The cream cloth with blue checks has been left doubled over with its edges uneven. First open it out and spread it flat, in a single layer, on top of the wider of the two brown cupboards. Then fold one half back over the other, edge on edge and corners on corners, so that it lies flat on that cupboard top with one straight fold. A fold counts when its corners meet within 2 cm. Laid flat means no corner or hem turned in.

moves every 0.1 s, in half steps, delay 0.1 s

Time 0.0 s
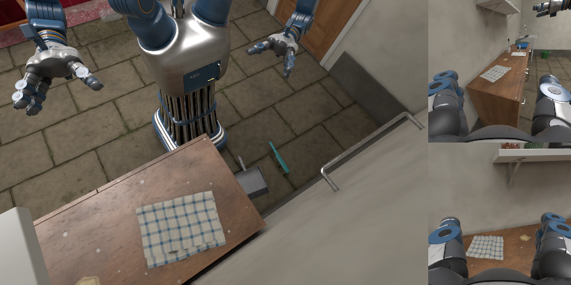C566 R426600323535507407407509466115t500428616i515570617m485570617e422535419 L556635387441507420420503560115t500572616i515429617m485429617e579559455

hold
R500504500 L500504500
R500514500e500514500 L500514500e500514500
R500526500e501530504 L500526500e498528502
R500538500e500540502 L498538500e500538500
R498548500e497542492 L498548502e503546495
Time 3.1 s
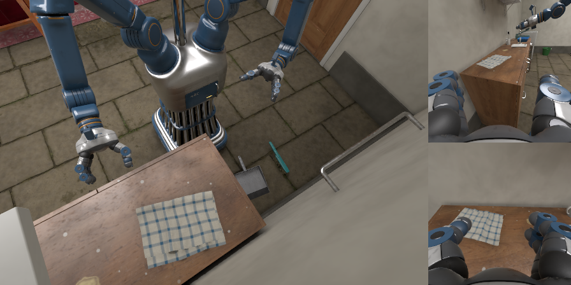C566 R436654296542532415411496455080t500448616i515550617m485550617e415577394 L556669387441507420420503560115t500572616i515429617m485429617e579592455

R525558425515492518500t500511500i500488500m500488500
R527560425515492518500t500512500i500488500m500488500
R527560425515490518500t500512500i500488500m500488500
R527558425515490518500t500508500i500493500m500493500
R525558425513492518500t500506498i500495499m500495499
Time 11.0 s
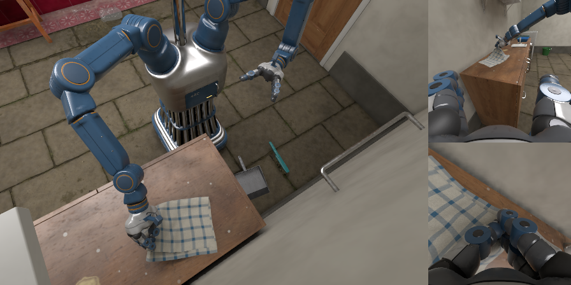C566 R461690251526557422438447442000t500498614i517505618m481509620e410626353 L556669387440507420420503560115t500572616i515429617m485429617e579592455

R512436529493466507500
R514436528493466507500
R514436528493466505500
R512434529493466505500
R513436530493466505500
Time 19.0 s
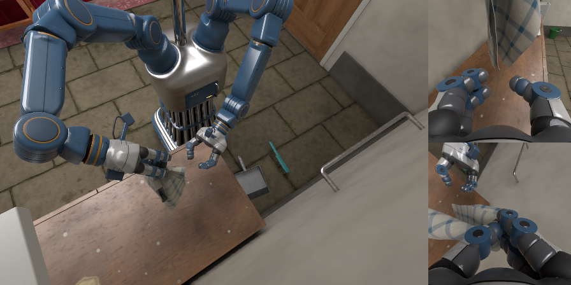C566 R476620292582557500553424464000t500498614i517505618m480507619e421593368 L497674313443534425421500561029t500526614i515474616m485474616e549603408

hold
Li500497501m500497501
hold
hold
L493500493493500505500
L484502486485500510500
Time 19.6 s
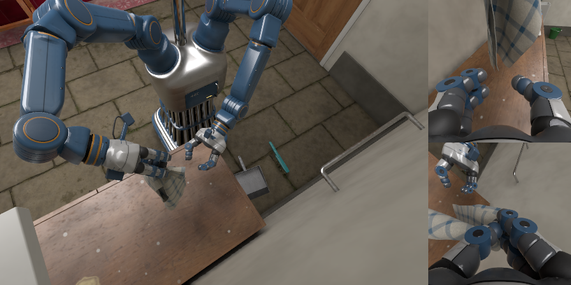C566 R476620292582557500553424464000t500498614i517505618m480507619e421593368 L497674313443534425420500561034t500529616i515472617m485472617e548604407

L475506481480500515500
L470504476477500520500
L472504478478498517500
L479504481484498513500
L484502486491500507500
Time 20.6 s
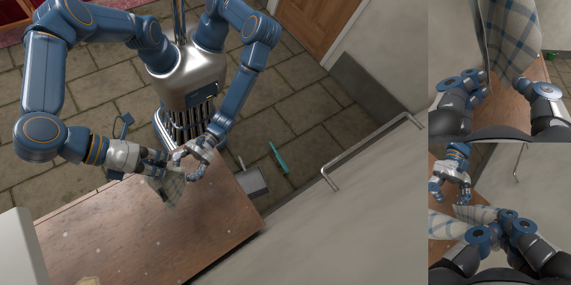C566 R476620292582557500553424464000t500498614i517505618m480507619e421593368 L487676304440507420420500560034t500529616i515472617m485472617e544618398

L487500506
L487498506
L486498504
L486498500
L485500496
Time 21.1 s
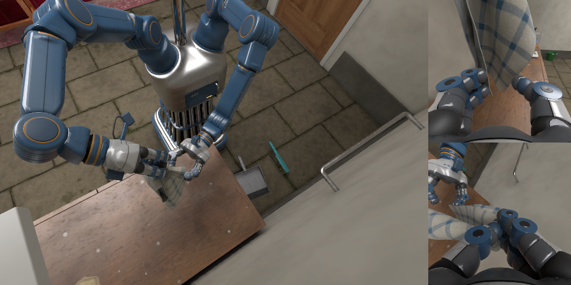C566 R476620292582557500553424464000t500498614i517505618m480507619e421593368 L483675305440507420420500560034t500529616i515472617m485472617e542618397

L487500492
L489500492
L493500495
L496500499
hold
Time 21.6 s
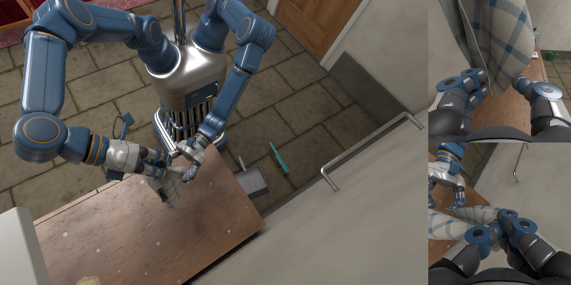C566 R476620292582557500553424464000t500498614i517505618m480507619e421593368 L480676303440507420420500560034t500529616i515472617m485472617e539619396

L500498500
hold
hold
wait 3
L500500500
L506500497
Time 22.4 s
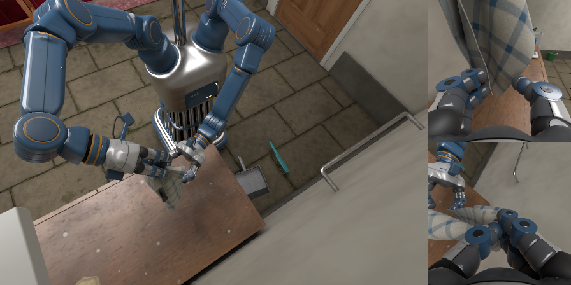C566 R476620292582557500553424464000t500498614i517505618m480507619e421593368 L480675303440507420420500560034t500529616i515472617m485472617e539619396

L511500492
L516500487
L518498485
L516498487
L513498490
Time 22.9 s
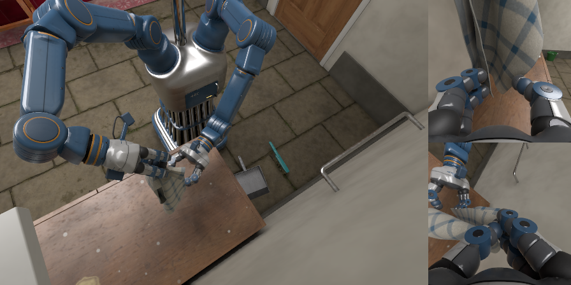C566 R476620292582557500553424464000t500498614i517505618m480507619e421593368 L484675300440507420420500560034t500529616i515472617m485472617e540620396

L507500495
hold
hold
hold
hold
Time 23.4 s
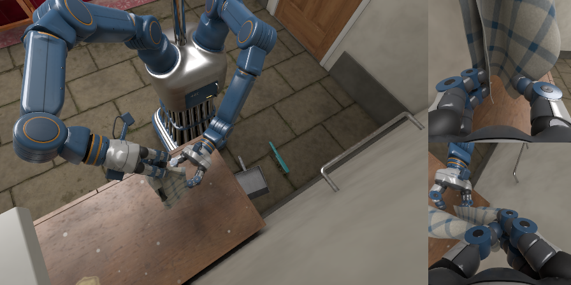C566 R476620292582557500553424464000t500498614i517505618m480507619e421593368 L485676299440507420420500560034t500529616i515472617m485472617e541621396

hold
L498498500
hold
L498498502
hold
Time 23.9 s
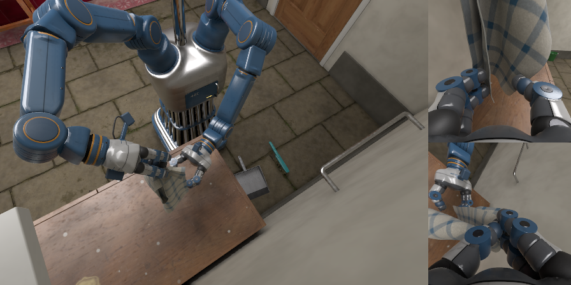C566 R476620292582557500553424464000t500498614i517505618m480507619e421593368 L485675299440507420420500560034t500529616i515472617m485472617e541621396

hold
L500498500
hold
hold
hold
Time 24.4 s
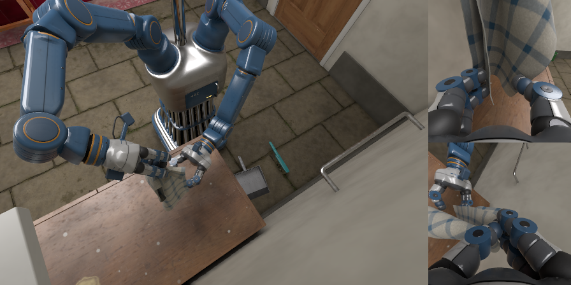C566 R476620292582557500553424464000t500498614i517505618m480507619e421593368 L485675299440507420420500560034t500529616i515472617m485472617e541621396

hold
hold
hold
hold
hold
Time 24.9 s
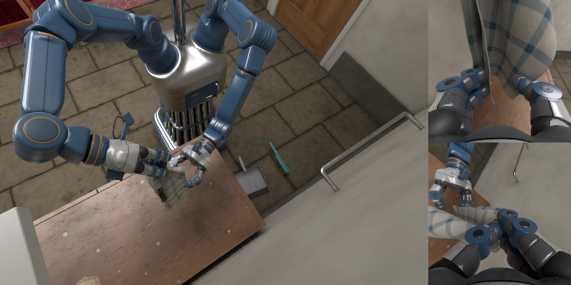C566 R476620292582557500553424464000t500498614i517505618m480507619e421593368 L485675299440507420420500560034t500529616i515472617m485472617e541621396

hold
hold
hold
hold
hold
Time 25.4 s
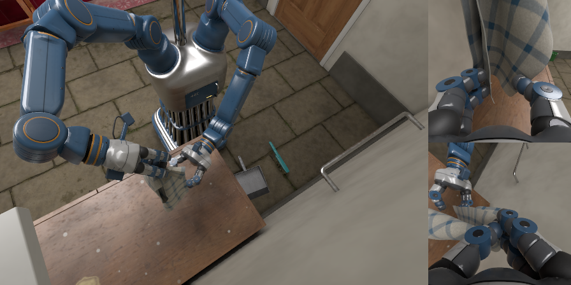C566 R476620292582557500553424464000t500498614i517505618m480507619e421593368 L485675299440507420420500560034t500529616i515472617m485472617e541621396

L502500500t500496500i500503500m500503500
L504500497t500495500i500504500m500504500
L504500497t500495500i500504500m500504500
L504500497t500495500i500505500m500505500
L504498497t500495500i500505500m500505500
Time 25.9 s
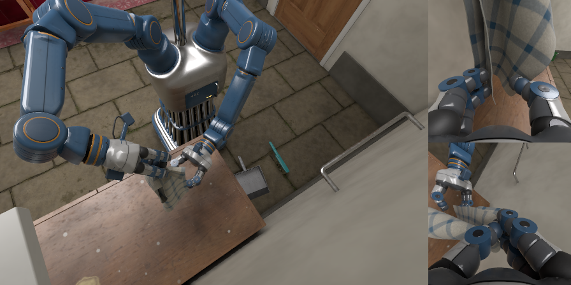C566 R476620292582557500553424464000t500498614i517505618m480507619e421593368 L485675298440507420420500560027t500525616i515475617m485475617e541621396

L504498497t500495500i500505500m500505500
L503498495t500494500i500505500m500505500
L503500495t500494500i500505500m500505500
L504500497t500494500i500505500m500505500
L504500499t500494500i500505500m500505500
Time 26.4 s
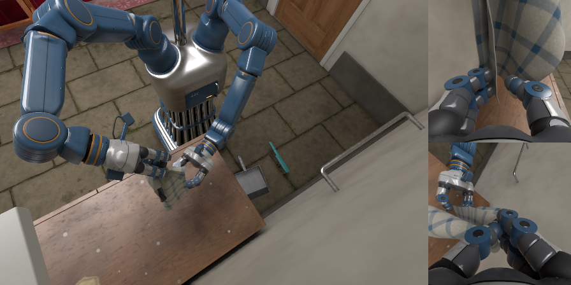C566 R476620292582557500553424464000t500498614i517505618m480507619e421593368 L486675297440507420420500560013t500518616i515482618m485482618e541622395

L504498497t500494500i500506501m500506501
L504498497t500494500i500507503m500507503
L504500497t500494500i500507502m500507502
L504500497t500494499i500508499m500508499
Lt500494499i500508497m500508497
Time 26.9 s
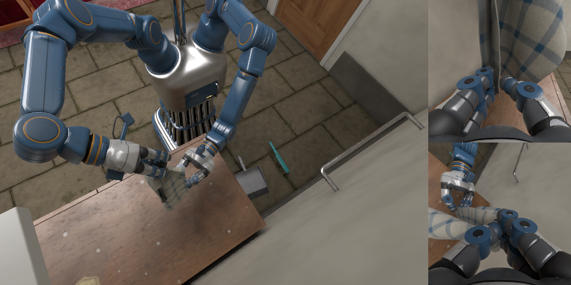C566 R476620292582557500553424464000t500498614i517505618m480507619e421593368 L487675296440507420420500560000t500510617i515487621m485487621e542622395

L500498500t500495499
hold
Lt500499499
hold
hold
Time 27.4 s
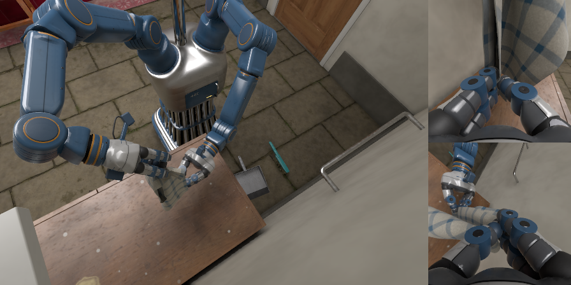C566 R476620292582557500553424464000t500498614i517505618m480507619e421593368 L488675296440507420420500560000t500507617i516491620m484491620e542622395

Lt500498499i499500500m501500500
Lt500494497i500502499m500502499
Lt500491494i500506497m500505497
Lt500489493i500508496m500508496
hold
hold
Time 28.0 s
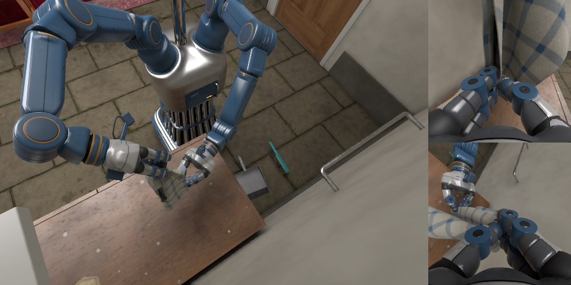C566 R476620292582557500553424464000t500498614i517505618m480507619e421593368 L488675296440507420420500560000t500505615i516492620m484491620e542622395

hold
hold
hold
R501498496502508500500 L509482509505498503500
R502498490506516497500 L519462519509494507500
R502496488507522495500 L529444530511492508500
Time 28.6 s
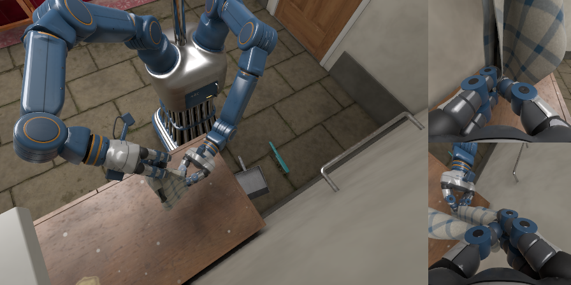C566 R476620291582557498552424462000t500498614i517505618m480507619e421593369 L488674297440508420420498560000t500505615i517492620m483492620e543621396

R502494484507526495500 L531434534514490512500
R503494481508528497500 L533430534516490514500
R505494481510528497500 L533428532516490512500
R505494479509530495500 L528424526516490514500
R503494479509532495500 L523424521518488515500
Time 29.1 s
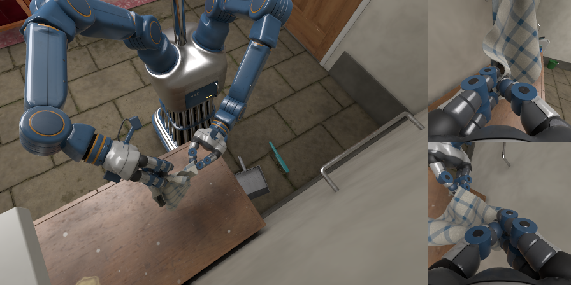C566 R477619286582555483538426445000t500498614i517505618m480507619e420590372 L497656305447512416416481550000t500505615i517492620m483492620e549603408

R501496480509532495500 L520422515520486515500e512452551
R503494479509532495500 L516418514520488515500e509458549
R507494479511532494500 L516420512521488517500e505460548
R505496479511534494500 L515418508521486517500e504466542
R505494477509534495500 L513420504520486515500e505474536
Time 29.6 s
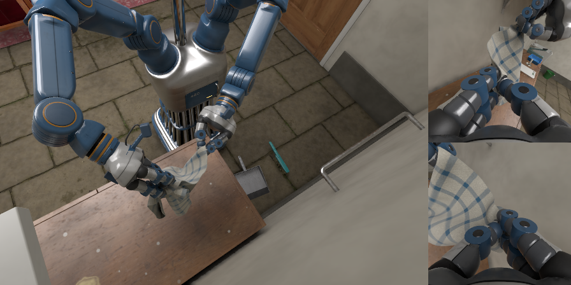C566 R478618280576553464515431429000t500498614i517505618m480507619e422586376 L503634310455521413415460535000t500504615i517492620m483492620e551589422

R505494477509532495500 L508420501518488515500
R505494477509532495500 L503426495518488515500
R505496477511534494500 L503430492518488515500
R505494479511534494500 L496432488516488514500
R505494479509534495500 L496432486516488514500
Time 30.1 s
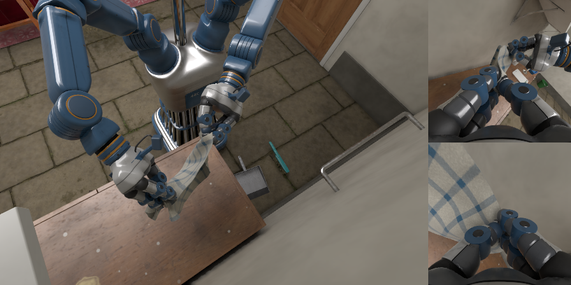C566 R480617273565554447487439422000t500498614i517505618m480507619e426583378 L505613309462531413420442515000t500504615i517492620m483492620e552585428

R505494477509534495500 L494432485516488514500
R505494477509532495500 L498436484516488514500
R503494481508526497500 L496444486514492512500
R502496488506522497500 L497456492511494508500
R501498492504514497500 L499474496
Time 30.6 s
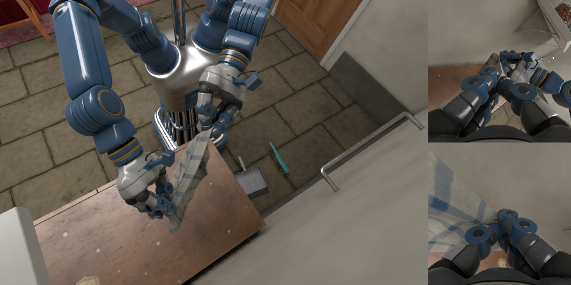C566 R481615268550557434461447425000t500498614i517505618m480507619e433582378 L504596305466539415427431497000t500504615i518492620m483492620e547585424

hold
L500496502498498500500
hold
hold
hold
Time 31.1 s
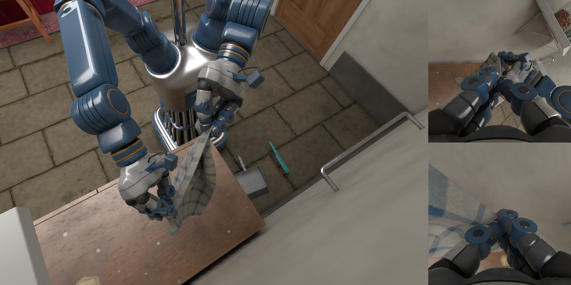C566 R482615267547557432456449426000t500498614i517505618m480507619e434581378 L503593304467541415429430494000t500504615i518491620m483492620e545585423

hold
hold
hold
hold
hold
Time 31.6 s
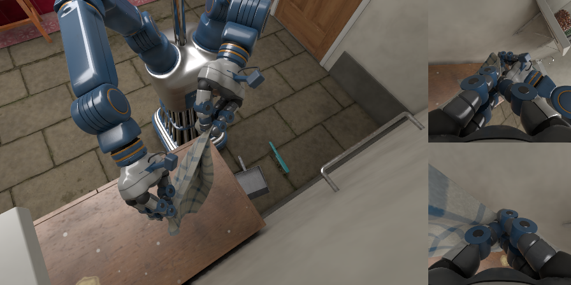C566 R482615267547557432456449426000t500498614i517505618m480507619e434581378 L503593304467541415429430494000t500504615i518491620m483492620e545585423

hold
R496502499
Rt500501498i498499499m505496498
R493502497t500487502i498511501m505508500
R493500497t500475502i498521500m505519499
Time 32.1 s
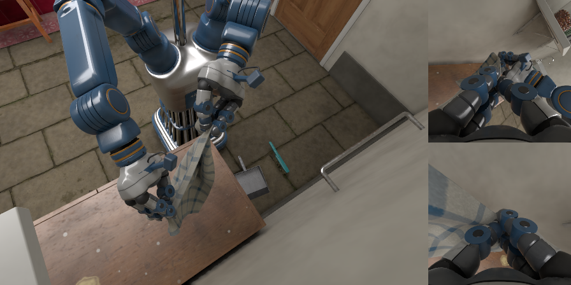C566 R482614267547557432456449426000t500498614i517505618m480507619e434581378 L503593304467541415429430494000t500504615i518491620m483492620e545585423

R492500499t500475502m504521499
R494498501
R494498501t500489499i500511499
R494500501
R494500503t500497500
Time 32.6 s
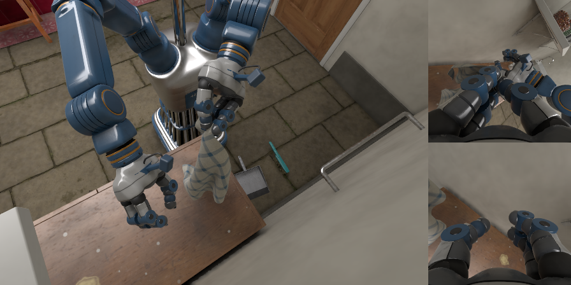C566 R480614266546557432456449426028t500473616i515524618m484525618e434582377 L504593305467541415429430494000t500504615i518492620m483492620e545585423

R494498503
R494500501
R488502502502500498500
R461506508505500491500
R433508514508500483500
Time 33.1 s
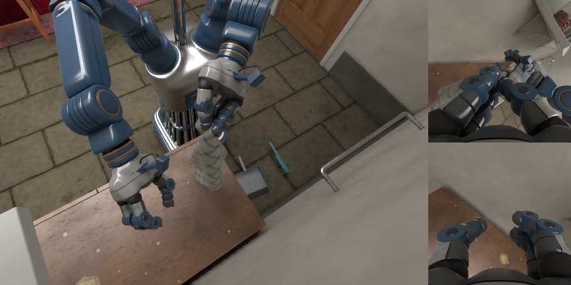C566 R478615266547557433456449426035t500470616i515527617m484528618e433582378 L504593305467541415429430494000t500504615i518492620m483492620e545585423

R420516522509500480500
R428528533511500480500
R453548549511500478500
R475566562509500478500
R492574570509500480500
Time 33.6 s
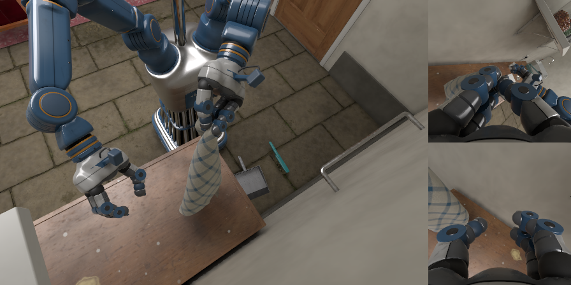C566 R460622274557554438447465422035t500470616i515528617m484528618e421580384 L504593304467541415429430494000t500504615i518492620m483492620e545585423

R505576572510500482500
R511578571510502482500
R513578571510500482500
R511578571508500483500
R509576572508500483500
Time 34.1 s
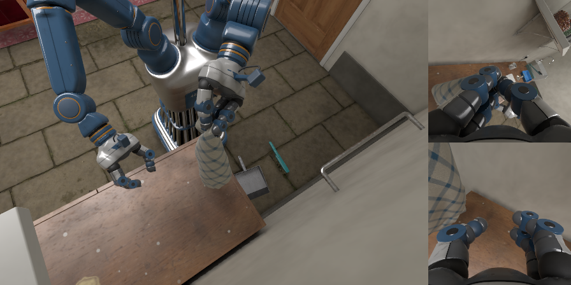C566 R461644294565548441442482421035t500470616i515528617m484528618e417578391 L504593305467541415429430494000t500504615i518492620m483492620e545585423

R509576572510500482500
R510576569510500482500
R509564559506500487500
R504548544504500489500
R504526524
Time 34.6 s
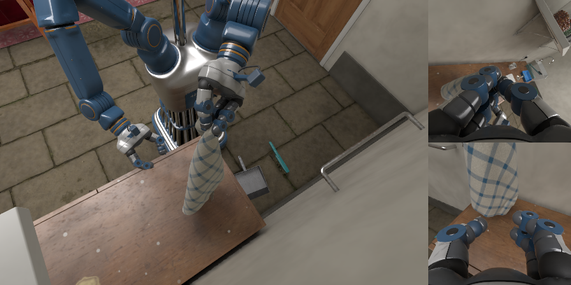C566 R463664312572542444440497420035t500470616i515528617m484528618e413580389 L503593305467541415429430494000t500504615i518492620m483492620e545585423

R501508508
hold
hold
hold
hold
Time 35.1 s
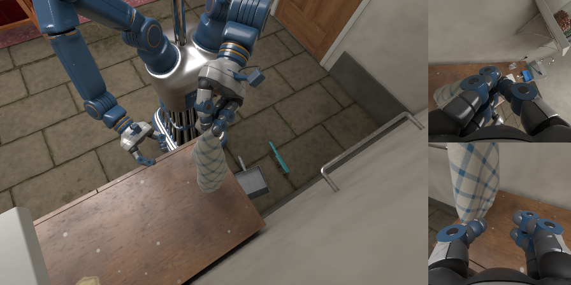C566 R463668316573540445440500420035t500470616i515528617m484528618e412582387 L504593305467541415429430494000t500504615i518492620m483492620e545585423

hold
hold
hold
hold
hold
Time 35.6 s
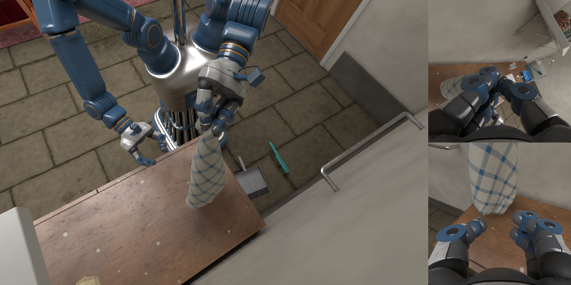C566 R464668315573541445440500420035t500470616i515528617m484528618e412582387 L504593305467541415429430494000t500504615i518492620m483492620e545585423

hold
hold
hold
hold
hold
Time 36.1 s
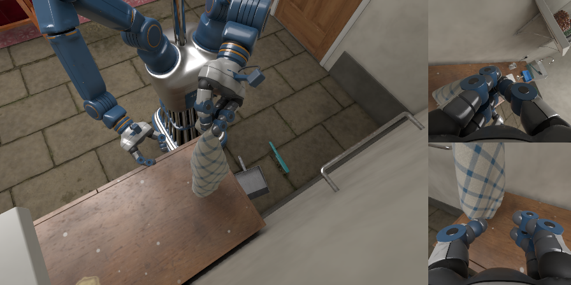C566 R464668315573541445440500420035t500470616i515528617m484528618e412582387 L504593305467541415429430494000t500504615i518492620m483492620e545585423

hold
hold
hold
hold
hold
